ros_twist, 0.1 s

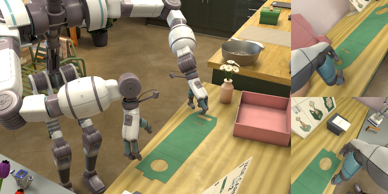R 744 51 120, -6 44 -89, 44 -79 -42, 101, tips 22 -2 153, 30 119 154, 6 119 155. L 596 488 15, 4 0 -100, -100 3 -4, 22, tips 24 -29 133, 25 -88 135, 8 -54 93. Base. Camera 1530 -465 918, -70 48 -53, 57 82 -2

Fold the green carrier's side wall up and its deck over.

right_twist: {linear: {x: 0.000, y: 0.000, z: 0.000}, angular: {x: 0.00, y: 0.00, z: 0.00}}
right_gripper: {position: 0.100}
right_thumb: {thumb_x: 0.000, thumb_y: 0.000, thumb_z: 0.000}
right_index: {index_x: 0.000, index_y: 0.000, index_z: 0.000}
right_middle: {middle_x: 0.000, middle_y: 0.000, middle_z: 0.000}
left_twist: {linear: {x: 0.003, y: 0.000, z: -0.059}, angular: {x: -0.01, y: 0.03, z: -0.01}}
left_gripper: {position: 0.021}
left_thumb: {thumb_x: 0.000, thumb_y: 0.000, thumb_z: 0.000}
left_index: {index_x: 0.000, index_y: 0.000, index_z: 0.000}
left_middle: {middle_x: 0.000, middle_y: 0.000, middle_z: 0.000}
cmd_vel: {linear: {x: 0.000, y: 0.000}, angular: {z: 0.00}}
